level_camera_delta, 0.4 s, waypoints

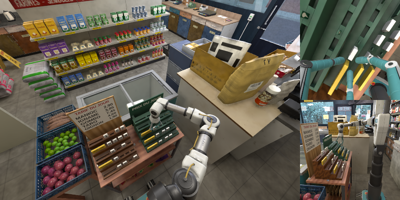R 25 1001 537, -5 100 6, 49 8 -87, 28, tips 0 -20 200, 18 11 200, -17 10 199. Base. Camera 1180, 0 76 65, 100 0 0

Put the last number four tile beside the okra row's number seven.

R338456443504499501501t500500500i500500500m500500500 B500500500
